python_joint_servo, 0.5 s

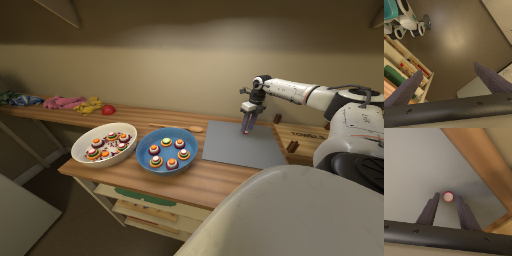R joints 88 91 -94 71 -88 85 -3, 338 -672 890, 0 0 -100, -29 -96 0, 42. L joints 13 136 4 92 137 -105 4, 304 447 1235, 0 0 -100, 0 100 0, 128. Torso joints 355. Base. Head -43 38. Camera 133 -59 1337, 58 -54 -61, -68 -73 0
right.servo_j([1.537, 1.587, -1.642, 1.237, -1.534, 1.476, -0.061])
right.gripper.move(0.042)
left.servo_j([0.233, 2.375, 0.072, 1.601, 2.395, -1.830, 0.076])
left.gripper.move(0.128)
torso.move(0.355)
base.move(0.000, 0.000, 0.000)
head.move(-0.752, 0.660)

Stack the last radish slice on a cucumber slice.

right.servo_j([1.500, 1.581, -1.667, 1.226, -1.509, 1.415, -0.066])
right.gripper.move(0.039)
head.move(-0.750, 0.660)
